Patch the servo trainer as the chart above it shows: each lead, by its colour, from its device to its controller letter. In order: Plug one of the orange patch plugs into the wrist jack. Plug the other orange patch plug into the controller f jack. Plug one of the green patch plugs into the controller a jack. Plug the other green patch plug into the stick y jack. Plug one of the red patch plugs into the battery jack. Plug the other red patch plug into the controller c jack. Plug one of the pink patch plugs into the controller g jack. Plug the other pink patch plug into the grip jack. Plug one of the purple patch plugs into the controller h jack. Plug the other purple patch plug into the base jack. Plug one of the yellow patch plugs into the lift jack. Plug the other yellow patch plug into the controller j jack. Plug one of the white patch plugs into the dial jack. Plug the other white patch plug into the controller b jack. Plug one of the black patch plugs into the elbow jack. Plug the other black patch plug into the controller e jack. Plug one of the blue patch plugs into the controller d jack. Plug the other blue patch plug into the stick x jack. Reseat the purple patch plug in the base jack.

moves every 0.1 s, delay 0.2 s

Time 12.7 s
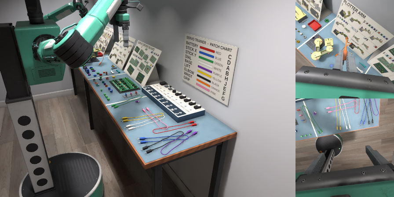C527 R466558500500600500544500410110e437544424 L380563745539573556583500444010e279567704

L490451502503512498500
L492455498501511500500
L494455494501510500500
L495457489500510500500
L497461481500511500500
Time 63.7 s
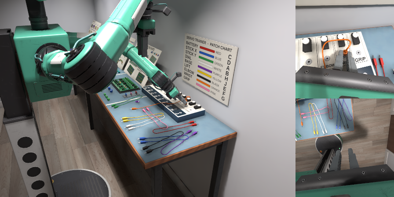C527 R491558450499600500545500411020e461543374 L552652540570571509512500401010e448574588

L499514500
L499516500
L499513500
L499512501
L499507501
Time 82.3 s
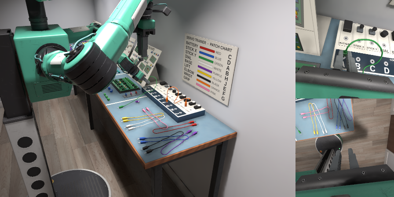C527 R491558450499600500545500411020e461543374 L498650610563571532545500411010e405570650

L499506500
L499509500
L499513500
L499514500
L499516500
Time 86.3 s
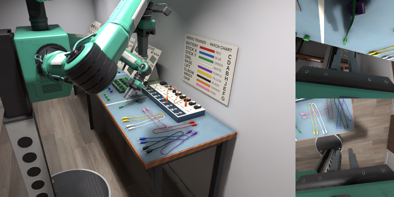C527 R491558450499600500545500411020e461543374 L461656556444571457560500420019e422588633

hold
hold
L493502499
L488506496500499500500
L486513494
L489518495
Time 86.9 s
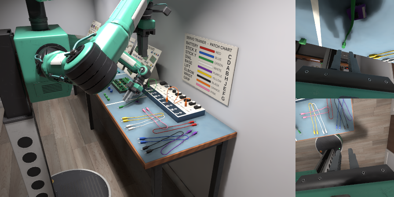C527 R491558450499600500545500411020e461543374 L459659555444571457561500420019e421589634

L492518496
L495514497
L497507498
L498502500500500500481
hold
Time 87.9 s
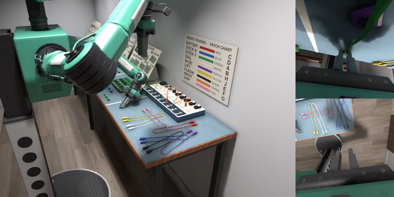C527 R491558450499600500545500410020e461543374 L455666553444570456561500421010e421594633

L498475505e499485506
L498465507e498477509
L498454511502501497500
L500446515505501494500
L505441520509502488500
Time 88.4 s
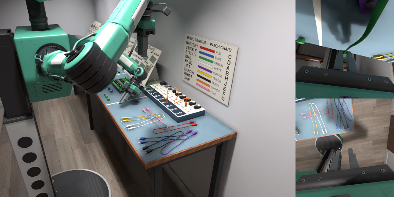C527 R491558450499600500545500411020e461543374 L455655555444571457561500421010e419584637

L510441523512503484500e491448513
L517444526514503481500e492447508
L523447528515503480500e491449505
L532454529515503479500e494456500
L540463530514503479500e497464496
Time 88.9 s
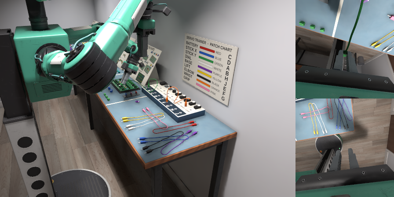C527 R491557450499600500545500410020e461543373 L460626566464590475558500418010e414559643

L547470529514503478500
L551478528514503478500
L556487526514503478500
L559495525514503478500
L561503523513504477500e513498488
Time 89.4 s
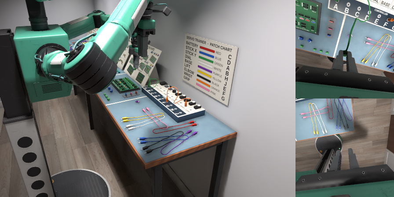C527 R491558450499600500545500411020e461543374 L484610581500600500553500415010e414545640

L560510521513504476500e514503488
L553519519513503476500e514510490
L546528516512503477500
L536538512511504478500
L526546509510503479500
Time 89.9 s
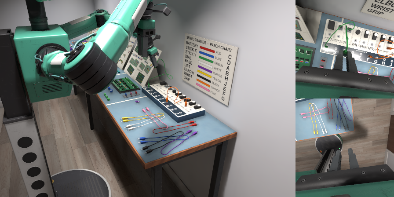C527 R491558450499600500545500411020e461543374 L514614592539589522549500413010e421547635

L515551505508503484500
L507551501505502489500
L502545500502501494500
L499537499
L498526499
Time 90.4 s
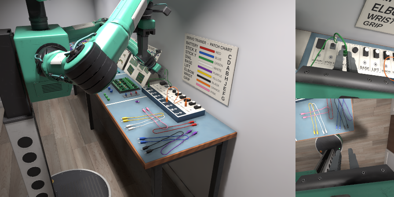C527 R491558451499600500545500410020e461543374 L525638596562571532545500411010e425563633

L497517500
L498508501
L498503500
hold
hold
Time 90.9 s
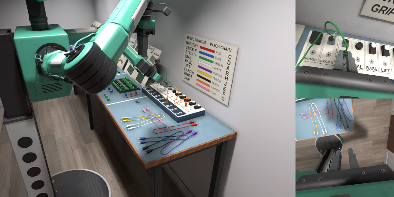C527 R491558450499600500545500410020e461543374 L525648596563571532545500411010e426569632

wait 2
L499503500
L499507500
L499507500
L499505500
L499505500
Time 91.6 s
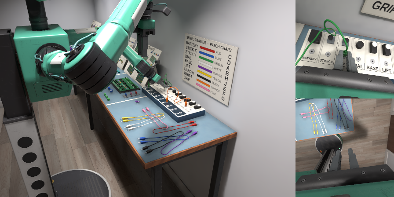C527 R491558450499600500545500410020e461543374 L525650595563571532545500411010e427570631

L499507501
L499509501
L499513501
L499514501
L499516501
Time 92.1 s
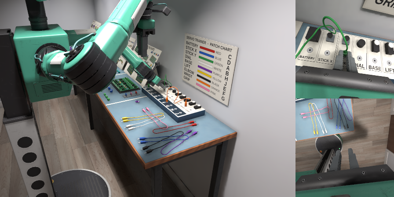C527 R491558450499600500545500411020e461543374 L525653595563571532545500411010e427573631

L499513501
hold
L499508501
L499503501
L499502501
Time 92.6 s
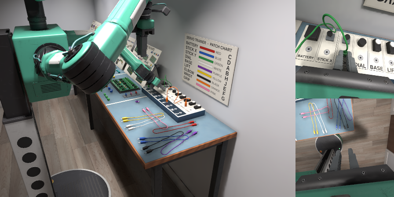C527 R490558450499600500545500411020e462543374 L525655595565569533545500411010e427574630

hold
hold
hold
R504508506500501500500 L499502500500500500514
R511518511499503500500 L498500500500500500509
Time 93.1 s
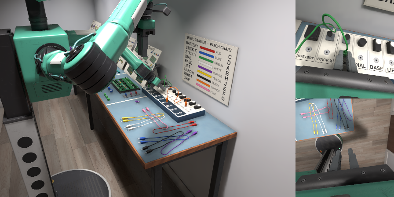C527 R491558450499600500545500410020e461543374 L525655595563570532545500411010e427573631

R519528517499509502500 L494493499
R523534521499517503500 L489480499
R523537522499525505500 L480467500
R522536521499531507500e516489517 L472459503499500501500e484470517
R520532518499534508500e514490516 L465452507498502502500
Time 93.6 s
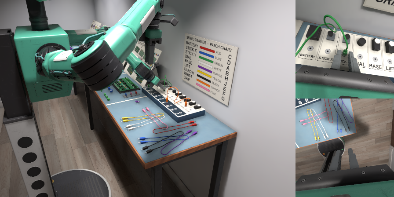C527 R500570458495600499528500404020e467541378 L522650595563570532545500411019e424569634

R518528516500535507500e513494514 L459450511498503503500
R516526516502536507500e513504511 L453450515496505505500
R516525515503536507500e512509508 L451452518495506508500
R516526515504535507500e510513505 L449456521494507509500
R516526515505535507500e509517503 L447457521493508510500
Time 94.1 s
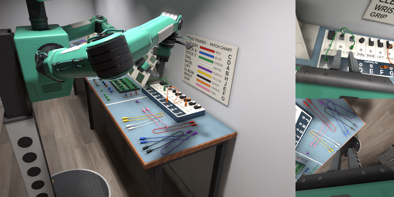C527 R510586467482598506468500405020e473540384 L502626599561575525540498408019e405550648

R516526514506535506500 L445460523493508511500
R516525514506535505500 L444462523493508511500
R516525514507535504500 L442466524494508511500
R516525514508535503500 L440468525494508511500
R515526514508535503500 L439471526494508512500
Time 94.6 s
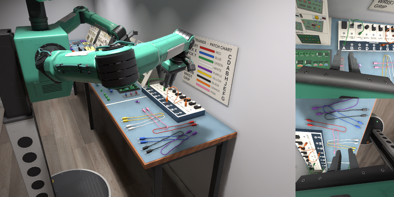C527 R519600474480594527418499442020e476548384 L475605610549587508527493404019e370541660

R515526514509535502500 L438473526494508512500
R516526514509535500500 L438476526494507512500e441513503
R516526513509536499500 L437478526495507511500e445515499
R515526513509535498500e499513497 L436482526496506510500
R514526513509535497500e502517500 L437485525497504508500
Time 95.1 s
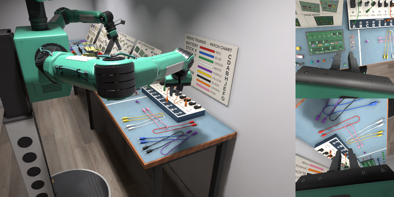C527 R528614481500588547400500501020e474554381 L444591623532594492516487402019e338547663

R514526513508534497500 L445489522498503506500
R514526513508534496500e509511507 L453493518499502504500
R514527513507532495500e513516511 L465496513
R513528514506532494500e517523516 L475497509e489512497
R516532515506532494500e524526525 L485498505e495505498
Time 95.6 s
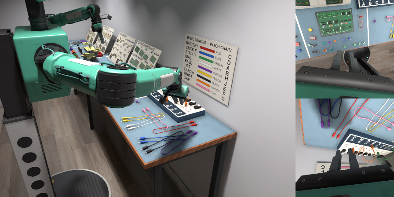C527 R536629488535581547420500560020e477562383 L416586634523596487511484402019e316561659

R519539517505533493500e530529537
R520543517504528493500e530528540
R518542516503520494500e525528539
R514535511501511496500e517522530
R508526506500505498500
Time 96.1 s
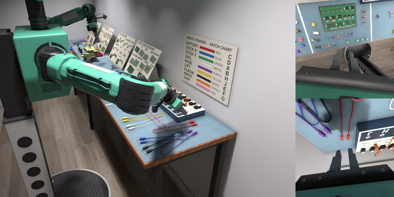C527 R546648495563573527461500592020e490575400 L411585636522597487511484402019e314563658

R504515501500502499500
hold
hold
hold
hold
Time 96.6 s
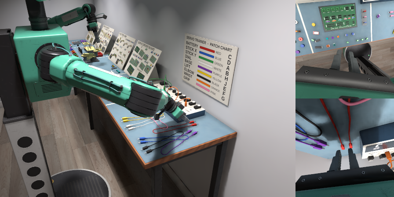C527 R550658498567571522468500595020e492580404 L411585636522597487511484402019e313563658

hold
hold
R500499498 L499499498
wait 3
R507502501500501500496
R514505502
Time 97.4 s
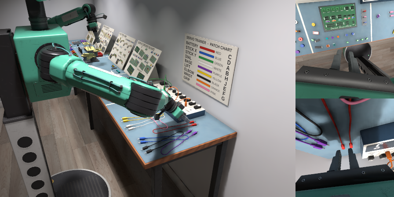C527 R550658497567571522468500595020e492580404 L411585636522597487511484402019e314563659

R518510504500501500500 L500499499
R518514504501501500500
R513514503
R507511501
R504508500
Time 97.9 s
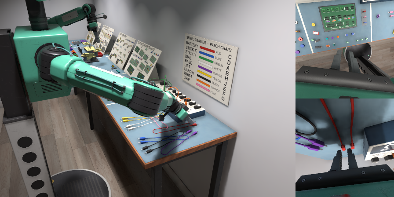C527 R558663499567571522470500595016e495583409 L411585636522597487511484402019e314563659

R503506500500500500485
hold
hold
hold
R499498500
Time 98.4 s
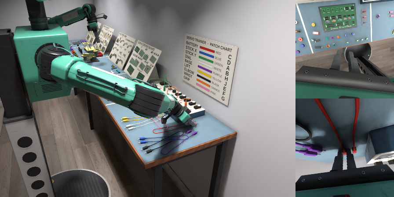C527 R559665499567571521470500595010e495584410 L411585636522597487511484402019e314563659

R499493499
R497486499e501491499
R492477497
R487469495
R479461492
